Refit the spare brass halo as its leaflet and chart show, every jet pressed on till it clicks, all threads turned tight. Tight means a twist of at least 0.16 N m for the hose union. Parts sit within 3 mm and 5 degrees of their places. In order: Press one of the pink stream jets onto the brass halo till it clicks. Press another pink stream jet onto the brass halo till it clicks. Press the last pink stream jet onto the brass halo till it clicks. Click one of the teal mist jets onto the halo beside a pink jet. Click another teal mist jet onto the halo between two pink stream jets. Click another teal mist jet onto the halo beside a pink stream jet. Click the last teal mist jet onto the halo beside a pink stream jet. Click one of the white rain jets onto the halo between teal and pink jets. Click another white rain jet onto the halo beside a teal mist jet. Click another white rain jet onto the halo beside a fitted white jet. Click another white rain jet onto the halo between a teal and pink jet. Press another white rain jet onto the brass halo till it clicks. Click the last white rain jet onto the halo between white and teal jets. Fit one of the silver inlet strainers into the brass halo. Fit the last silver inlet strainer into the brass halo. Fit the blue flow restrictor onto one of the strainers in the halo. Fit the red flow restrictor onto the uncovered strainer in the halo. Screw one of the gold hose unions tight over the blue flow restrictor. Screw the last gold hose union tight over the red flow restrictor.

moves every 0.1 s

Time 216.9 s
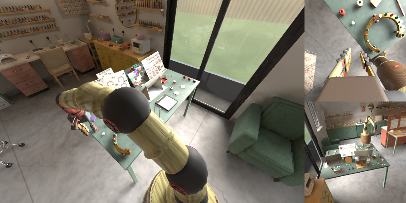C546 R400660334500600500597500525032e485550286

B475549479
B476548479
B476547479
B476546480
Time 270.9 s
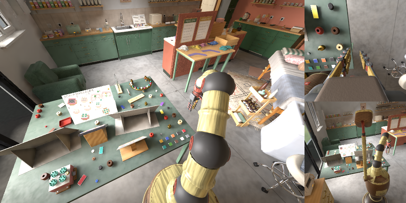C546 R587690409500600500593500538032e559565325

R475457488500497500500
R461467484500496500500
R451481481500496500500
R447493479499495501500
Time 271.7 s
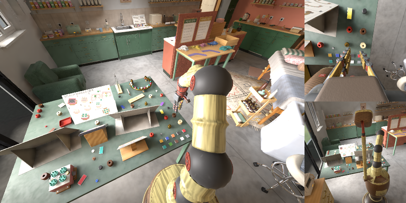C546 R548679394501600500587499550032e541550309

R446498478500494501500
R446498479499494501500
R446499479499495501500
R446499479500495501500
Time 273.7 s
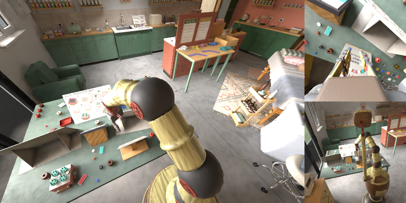C546 R440679354501600500563499578032e499548292

R448499480500495501500
R448498480500495501500
R447498480499495501500
R447499480499495502500
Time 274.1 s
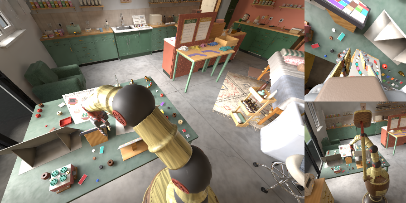C546 R414679344501600500557499582032e488553292

R448498480500494502500
R449498479500494501500
R448499479500495501500
R449507480500495501500
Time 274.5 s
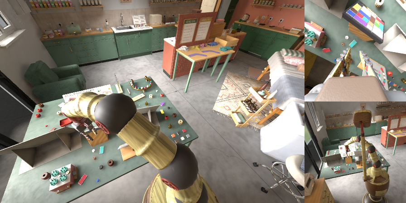C546 R392679336501600500550499587032e476559290

R453516482500495501500
R464531486
R477543491500498501500
R491552495
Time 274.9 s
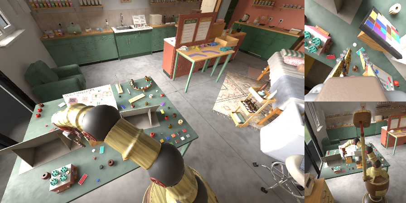C546 R379694331502600501546499589032e463571291

R498553499
R503549500
R503541500500500502500
R502530500
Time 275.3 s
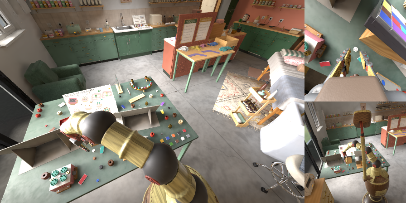C546 R379714330501600500546500589032e457582293

R502519500
R502510500
R502505500
R502502500
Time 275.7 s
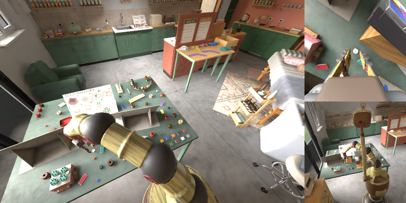C546 R378719330500600500546500589032e455585294

hold
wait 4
R503498500
hold
hold
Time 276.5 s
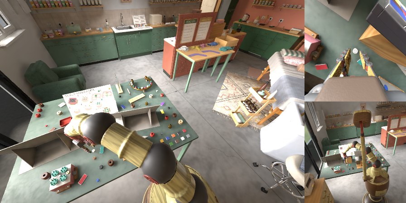C546 R379719331500600500546500589032e455585295

hold
R503508499
R506518498
R506524498
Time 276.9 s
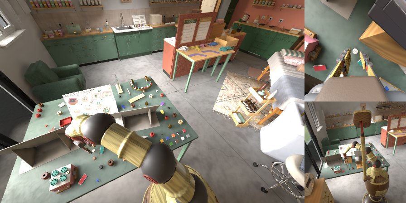C546 R380723330500600500546500589032e454587295

R504520499
R502513500
R502506499
R502501499
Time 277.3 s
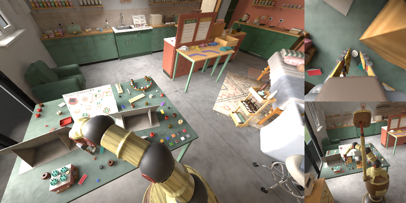C546 R381730330500600500546500589032e453591296

hold
hold
R501498500500500500468
hold
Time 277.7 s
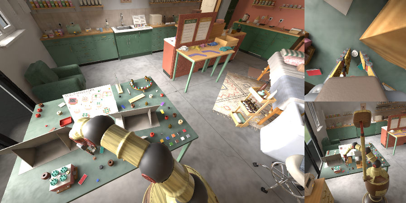C546 R380730330500600500546500589032e453591296

hold
hold
hold
hold
